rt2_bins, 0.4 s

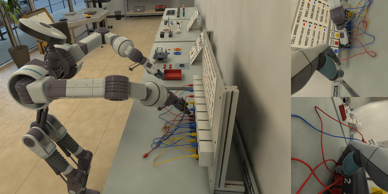R 884 186 911, 64 2 -77, 4 100 6, 1, tips 20 42 153, 24 71 155, 9 56 79. L 688 371 1079, 49 42 -77, -70 71 -5, 9, tips 21 -37 153, 23 -79 155, 9 -54 93. Base. Camera 836 -1181 1830, -15 85 -50, 99 14 -6

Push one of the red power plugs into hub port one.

0 133 128 128 128 128 127 255 128 128 128 128 128 128 128 128 128 128 128 128 128 128 128 234 128 128 128 128 128 128 128 128 128 128 128 128
